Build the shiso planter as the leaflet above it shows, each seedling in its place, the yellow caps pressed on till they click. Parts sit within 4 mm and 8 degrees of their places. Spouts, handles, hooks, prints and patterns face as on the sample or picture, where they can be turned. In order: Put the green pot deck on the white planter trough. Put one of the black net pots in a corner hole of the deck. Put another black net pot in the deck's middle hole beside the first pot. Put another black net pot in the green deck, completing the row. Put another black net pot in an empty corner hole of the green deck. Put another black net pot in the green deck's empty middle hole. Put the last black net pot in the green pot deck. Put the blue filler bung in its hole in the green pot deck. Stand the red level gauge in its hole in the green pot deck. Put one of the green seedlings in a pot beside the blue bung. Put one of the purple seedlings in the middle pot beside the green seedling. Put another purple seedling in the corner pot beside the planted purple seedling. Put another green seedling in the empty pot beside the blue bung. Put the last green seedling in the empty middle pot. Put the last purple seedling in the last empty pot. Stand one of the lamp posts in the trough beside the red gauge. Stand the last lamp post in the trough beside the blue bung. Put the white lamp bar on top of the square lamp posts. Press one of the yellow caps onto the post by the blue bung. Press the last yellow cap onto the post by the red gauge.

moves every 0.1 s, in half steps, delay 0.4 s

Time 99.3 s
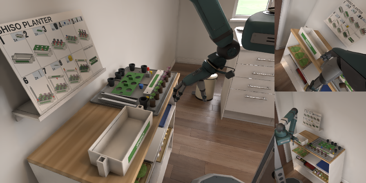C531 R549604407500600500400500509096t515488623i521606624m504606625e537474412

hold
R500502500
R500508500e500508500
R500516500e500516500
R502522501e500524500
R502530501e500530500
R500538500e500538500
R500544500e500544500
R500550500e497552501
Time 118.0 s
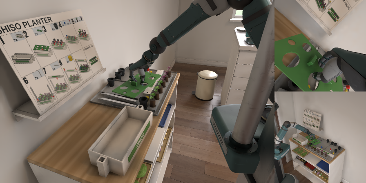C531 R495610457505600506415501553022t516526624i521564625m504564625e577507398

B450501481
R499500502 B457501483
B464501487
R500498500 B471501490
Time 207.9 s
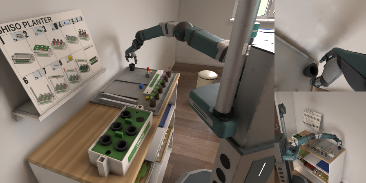C531 R483625575511598514422500563040t515509624i515584625m506543574e555553485

R500526500t500505500i500496500
R499518502t501506500i501495500
R500512500t500504500i500496500
Rt500504500i500496500
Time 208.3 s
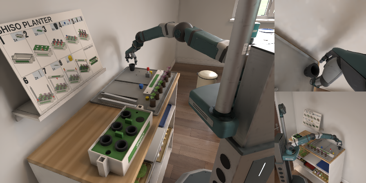C531 R483627575511598514422500563040t515509624i515584625m506543574e555553485

Rt500499500i500500501
Rt500500501
Rt500504500i500495500
hold
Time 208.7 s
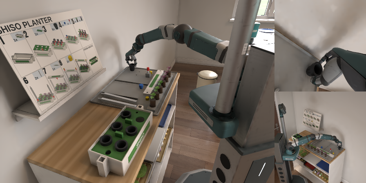C531 R482631575511598514422500563033t515514624i515580625m506543574e554556486

Rt500505500i500494500
Rt500502500i500497500
Rt501506499i501493499m500500498
Rt501510499i501489498m500500497
Rt501511498m500500497
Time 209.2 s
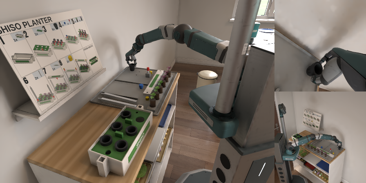C531 R482631575511598514422500563029t515516624i515576626m506543574e554556485

Rt500512498i501489498m500500497
Rm500500497
Rm500500497
Ri501489498m500500497
R501496498
R501488492m500500497
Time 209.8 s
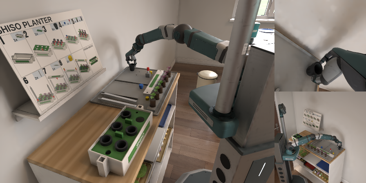C531 R482631575511598514422500563026t515518624i515574625m506543571e554556485

R500482475500498500500
R503480450500496500500m500500497
R505480425500494500500
R507480407498492499500
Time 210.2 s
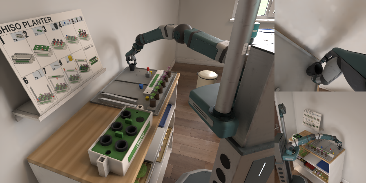C531 R483630575511598514422500563026t515518624i515574625m506543567e554555485

R507480396498490499500m500501499
R506482394498490499500
R505482391498490499500
R506484392498488499500
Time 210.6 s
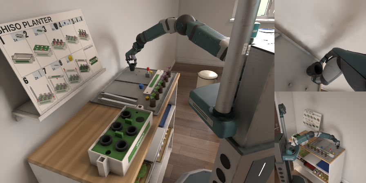C531 R483627565510598514420500560026t515518624i515574625m506544564e556541480

R505484389498488499500
R505484389498488499500
R505486391498486499500
R505486391498486499500
